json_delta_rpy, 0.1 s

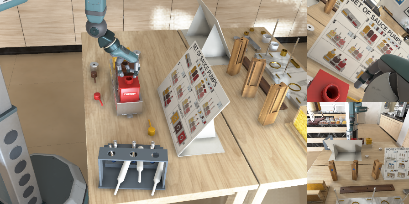R 293 -410 994, 1 -1 -100, 46 -89 1, 21, tips 15 21 124, 15 71 125, 7 43 74. Base. Camera -565 -998 1723, 68 37 -64, 52 -85 7

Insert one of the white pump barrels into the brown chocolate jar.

{"arm": {"position": {"x": -1.7, "y": -0.5, "z": 0.1}, "grip": 0.21, "thumb": {"thumb_x": 0.2, "thumb_y": -2.8, "thumb_z": 0.0}, "index": {"index_x": -0.9, "index_y": 2.3, "index_z": 0.0}}}
